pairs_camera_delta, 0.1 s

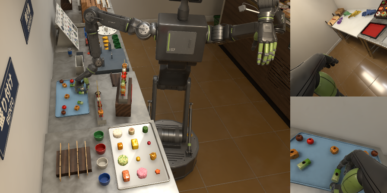R -412 -33 1832, -2 97 24, -100 0 -7, 23, tips 15 20 124, 15 72 125, 6 43 74, -10 40 66, -21 39 59. L 482 -181 1217, -3 78 63, 5 -63 78, 96, tips 15 12 123, 21 -106 124, 4 -106 125, -13 -107 122, -28 -104 102. Base. Camera 1161, 3 -78 -63

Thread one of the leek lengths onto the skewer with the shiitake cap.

R: position x=+0 y=+1 z=+1 rotation rx=+0.1 ry=+0.0 rz=+0.0 grip=-6 thumb thumb_x=+0 thumb_y=+4 thumb_z=+0 index index_x=+0 index_y=-5 index_z=+0 middle middle_x=+0 middle_y=+0 middle_z=+0 ring ring_x=+0 ring_y=+0 ring_z=+0 little little_x=-1 little_y=+0 little_z=-1 | L: position x=+0 y=+0 z=+0 | base forward=+0 left=+0 turn_left=+0.0
